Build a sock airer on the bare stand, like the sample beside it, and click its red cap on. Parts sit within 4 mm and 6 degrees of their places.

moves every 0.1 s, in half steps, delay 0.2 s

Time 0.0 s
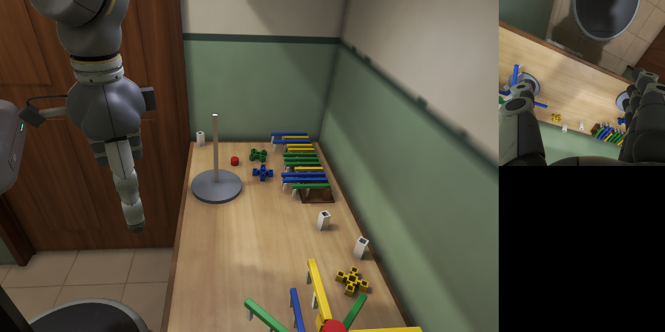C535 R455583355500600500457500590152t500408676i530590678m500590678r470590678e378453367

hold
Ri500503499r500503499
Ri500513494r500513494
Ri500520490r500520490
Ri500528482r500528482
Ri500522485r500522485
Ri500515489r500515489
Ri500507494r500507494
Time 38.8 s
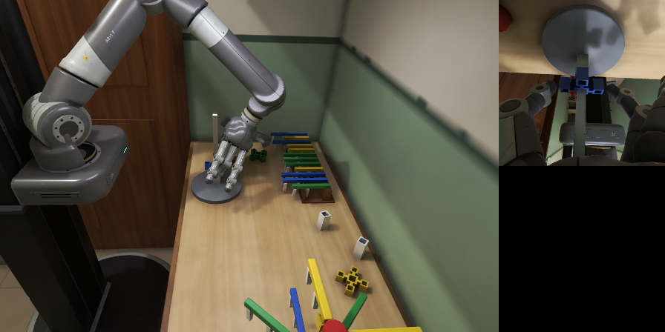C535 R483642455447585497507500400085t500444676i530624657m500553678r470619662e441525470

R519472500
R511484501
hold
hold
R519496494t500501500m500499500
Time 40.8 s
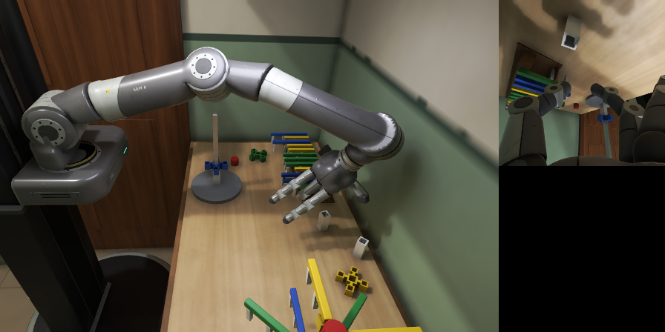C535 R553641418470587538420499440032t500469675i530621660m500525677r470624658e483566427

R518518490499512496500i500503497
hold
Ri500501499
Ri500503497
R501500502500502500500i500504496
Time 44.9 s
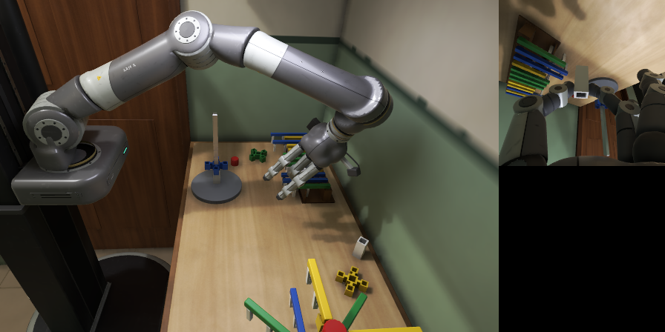C535 R540622424470589535427501432018t500477675i530597675m500518677r470595676e472545439

R413434549499458503500
R411434550499458503500
R411434550499460504500e419436522
R411436550499460504500e417442516
R411438550499458503500
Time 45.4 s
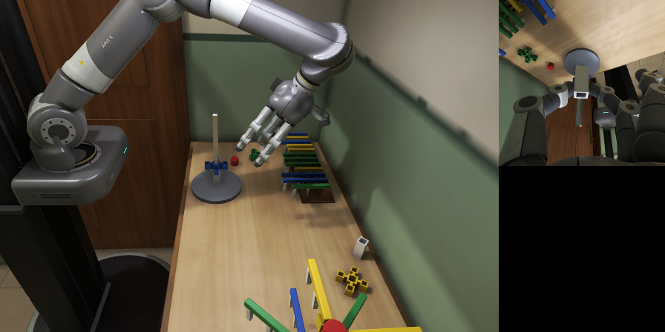C535 R516604437459589520457501410018t500477675i530595676m500518677r470595676e451523449

R409440550499456503500
R410446548499458503500
R420458545499462503500
R442478534501472502500
R463494522501486502500
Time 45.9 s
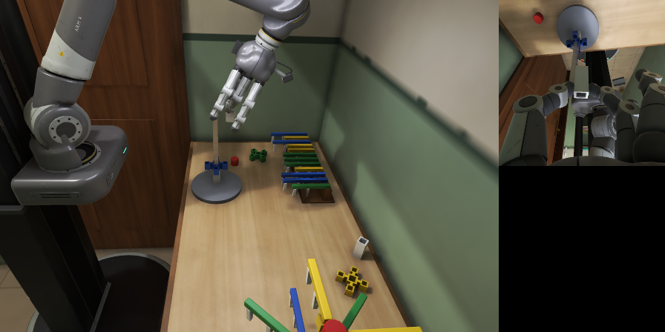C535 R491588450454589502494500400018t500477675i530595676m500518677r470595676e426507449

R484502509
R497502503501498502500
R500500500
hold
hold
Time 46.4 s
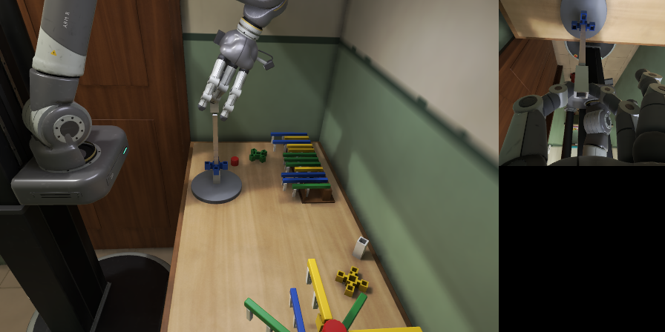C535 R482585455454589496508500400018t500477675i530595676m500518677r470595676e418503447

R500504500500498500500
R502510499498494501500
R502512499498494501500
R500512500
R499510498
R500510500
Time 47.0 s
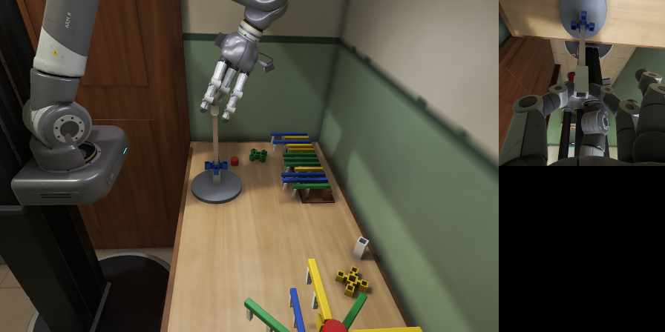C535 R483587455454588494511499401018t500477675i530595676m500518677r470595676e419504447

R500510500
R500508500
hold
hold
hold
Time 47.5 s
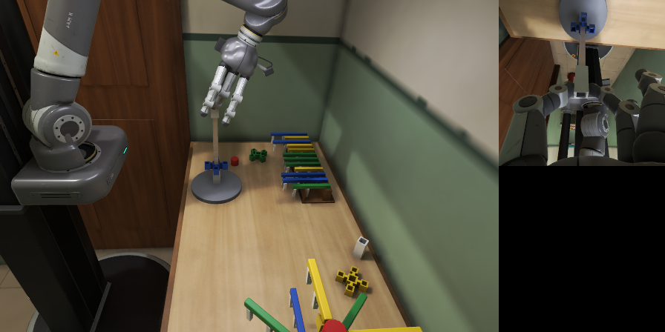C535 R482590455454588494511499401018t500477675i530595676m500518677r470595676e419504448

R500520500
R500542500
R500562500
R500570500501498497500
R500574500
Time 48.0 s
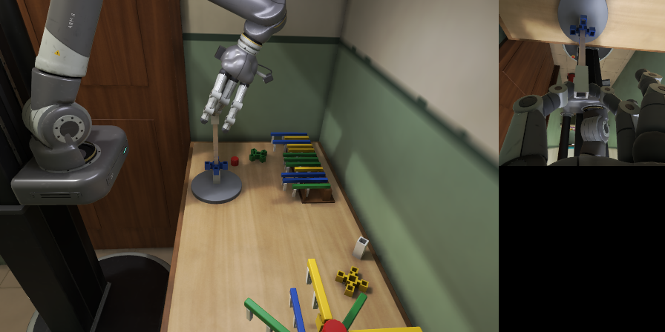C535 R483596455453588494511499401018t500477675i530595676m500518677r470595676e420505449

R500576500
R500576500
R500574500e522522531
R499570498
R500566500
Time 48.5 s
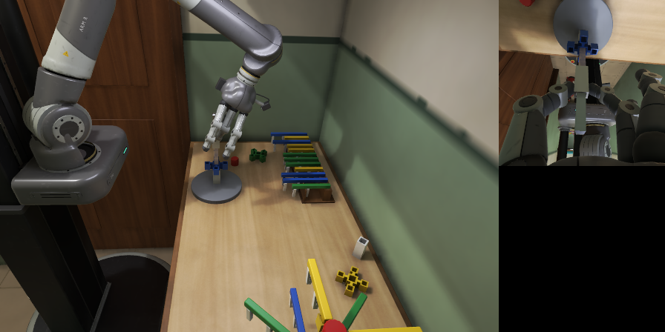C535 R482617455454588494512500401018t500477675i530595676m500518677r470595676e426509455

R500548500
R500526500
R500510500
hold
hold
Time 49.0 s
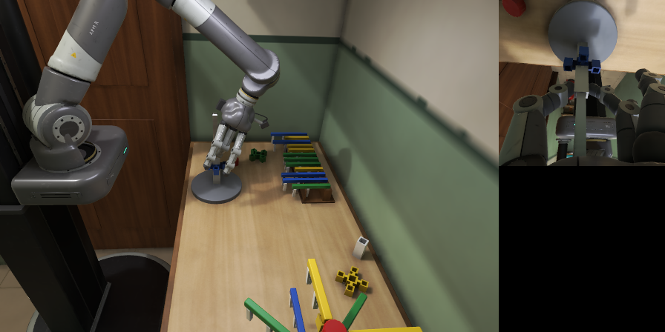C535 R482630455454589494512500401018t500477675i530595676m500518677r470595676e432514461

Rt500506498m500491497
Rt500502499m500497499
Rt500499500m500501500
Rt500498500m500502500
Rt500497500m500503500
Rt500496500m500504500
Rt500493500i500514492m500507500r500515492
Rt500495500i500517491r500517491
Rt500497501i500520488m500505501r500517490
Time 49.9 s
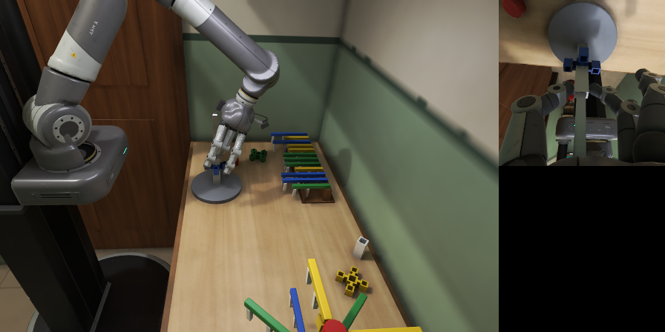C535 R483630455455589494512500401025t500474675i530595676m500522677r470595676e432514461

Ri500516489r500516489
Ri500513490r500513490
Rm500501500r500510492
R502496499i500505496
R508484499
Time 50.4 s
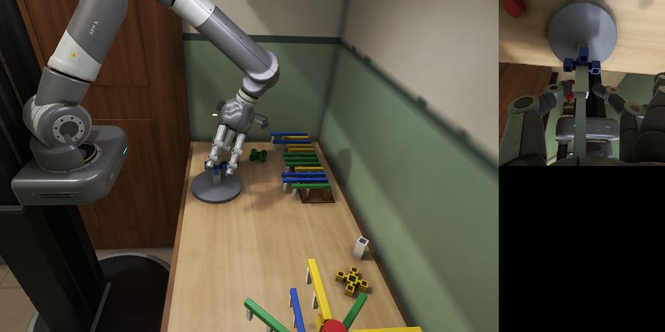C535 R483630455454589494512500401036t500469676i530620661m500528678r470619662e432514461

R515470501
R518464503r500501499
R518466503i500501499
R511480501
hold
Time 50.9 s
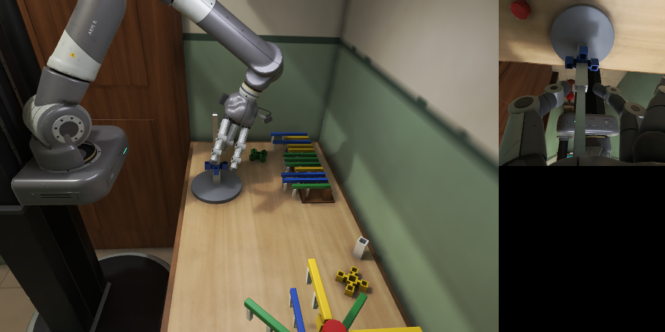C535 R485625456455589494512499401036t500469676i530624658m500529678r470624658e431514460

hold
hold
R513498508499486498500t500492500i500502498m500508500
R527498519501468497500t500483500m500516500
R531504530501444496500t500476500m500523500
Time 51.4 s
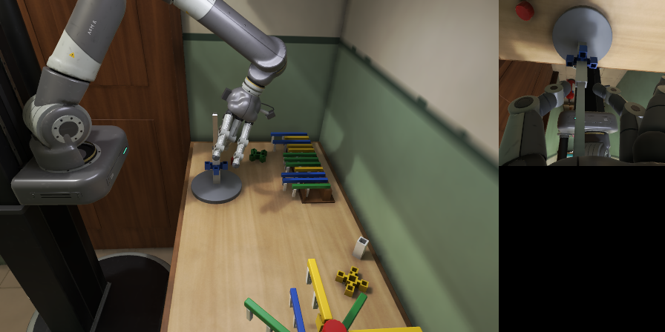C535 R487622456455589493513499401037t500469676i530623658m500529678r470625657e431513459

R529512537502424493500
R524516541504414494500
R522518541504410494500
R522520541506410494500
R520522542507410496500
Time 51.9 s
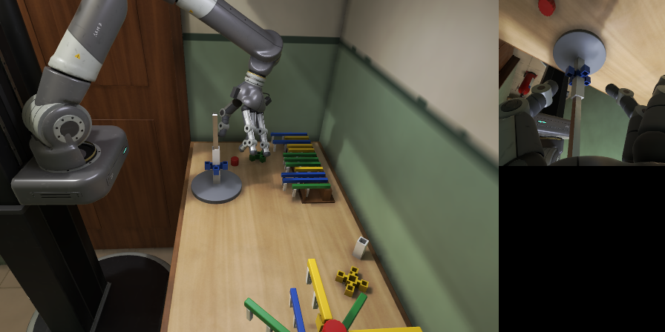C535 R495625464470591471570500429083t500446676i530623659m500552678r470625657e431515464

R521524539507412496500
R522524541508412498500
R520524542508410499500
R519526540508410499500
R521528537509412501500e491488484
